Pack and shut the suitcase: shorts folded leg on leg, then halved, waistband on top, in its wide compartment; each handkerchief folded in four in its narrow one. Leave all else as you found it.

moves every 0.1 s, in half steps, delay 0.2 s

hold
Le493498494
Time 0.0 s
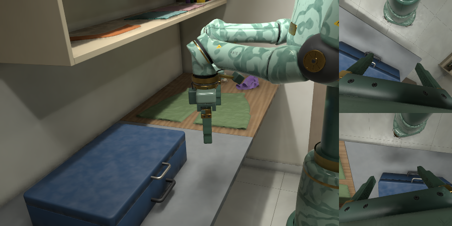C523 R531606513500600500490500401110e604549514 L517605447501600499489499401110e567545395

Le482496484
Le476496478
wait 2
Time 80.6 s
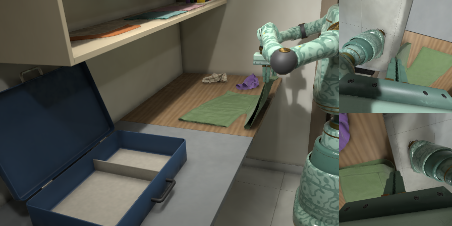C523 R638655710500600500591500458003e694602757 L599628608500600500409500542003e594585537

B501500501
hold
hold
hold
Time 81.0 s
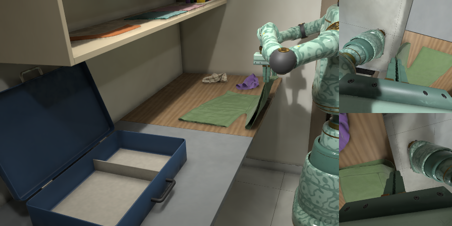C523 R638655710500600500591500458003e694602757 L599627608500600500409500542003e594585537

hold
hold
hold
hold
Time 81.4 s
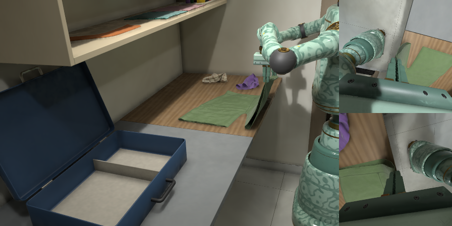C523 R638655710500600500591500458003e694602757 L599627608500600500409500542003e594585537

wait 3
B503500500
B506500500
B510500500
B513500500
B516500500
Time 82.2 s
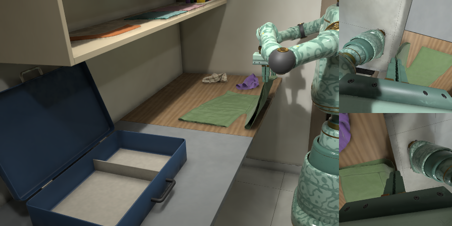C523 R636655711500600500591500458003e692602758 L597627609500600500409500542003e592585538

B519500500
B522500500
B524500500
B526500500
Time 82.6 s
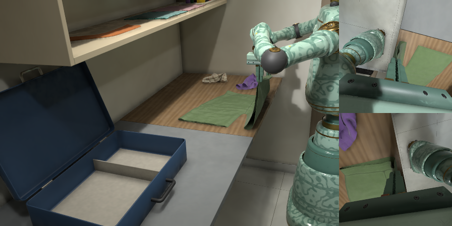C523 R629655714500600500591500458003e685602761 L590627612500600500409500542003e585585541

B527500500
B529500500
B529500500
B530500500
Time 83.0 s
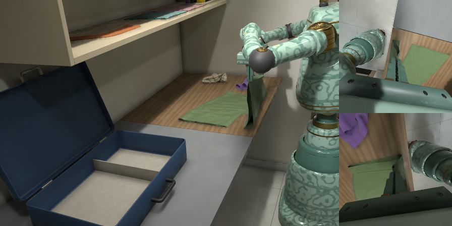C523 R617655720500600500591500458003e674602766 L578627617500600500409500542003e574585546

B529500500
B529500500
B528500500
B527500500
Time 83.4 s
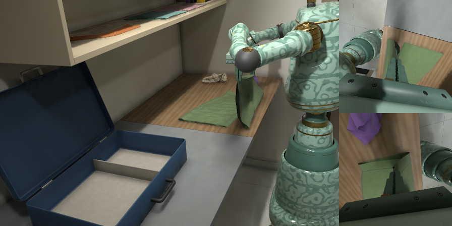C523 R605655725500600500591500458003e662602771 L566627623500600500409500542003e562585551

B525500500
B523500500
B520500500
B517500500
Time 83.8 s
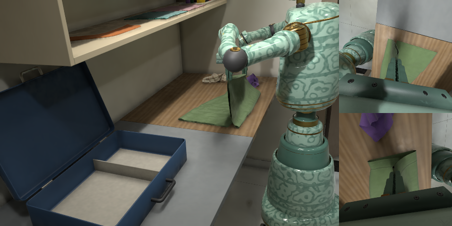C523 R597655729500600500591500458003e653602776 L557627627500600500409500542003e553585555

B515500500
B512500500
B508500500
B504500500
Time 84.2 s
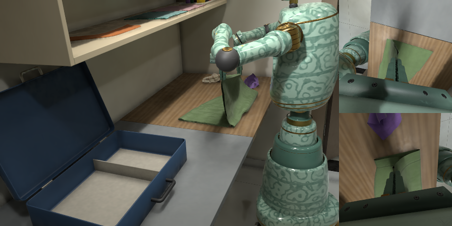C523 R590655732500600500591500458003e646602779 L551628630500600500409500542003e546585558

hold
hold
hold
hold
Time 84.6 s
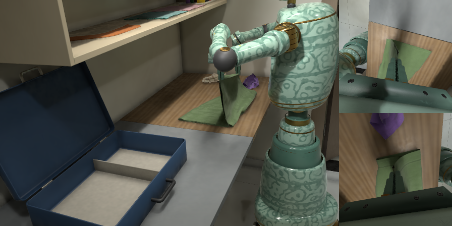C523 R590655732500600500591500458003e646602779 L551627630500600500409500542003e546585559

hold
hold
hold
R491508504498500496500 L472510516498500496500
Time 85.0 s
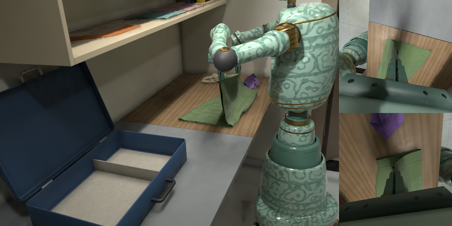C523 R590655732500600500591500458003e646602779 L551627630500600500409500542003e546585559

R483516510497498493500 L442524532497500493500
R477522513496498491500 L428536541496500491500
R477524513495500489500 L428540541497500493500
R481524511494500487500 L434546538497500493500
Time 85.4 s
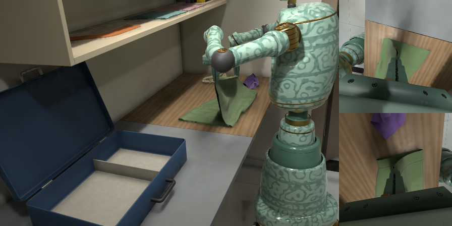C523 R587658734505600498591495459003e643604778 L541632635505600498409505542003e543588565

R481526511494500487500 L438550536497500493500
R479528512497500488500 L438554536497500493500
R481528511497500488500 L439556535497500495500
R483528510495500489500 L445560533498500496500
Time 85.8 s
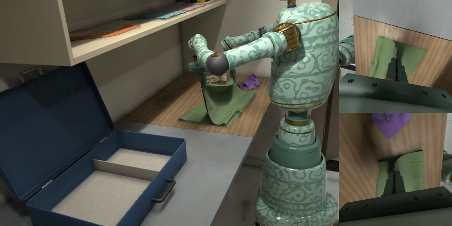C523 R582664736514599493590484459003e638606775 L527643643511599495410513541003e540594577

R485528510494500487500 L448560531498500496500e501544557
R486528509495500489500 L450560530
R486528509496500491500 L454562529499500498500
R488530508497500493500 L457564527499500498500
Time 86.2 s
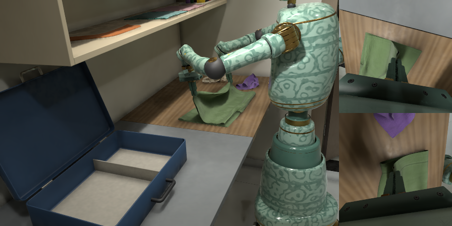C523 R578671739524596489588473460003e633609772 L514657651516598493411517541003e540603589

R490530507497500493500 L461566525499500498500
R490528507497500493500 L462566522499500498500
R490528507497500493500 L466566521499500498500
R494528505 L474562519
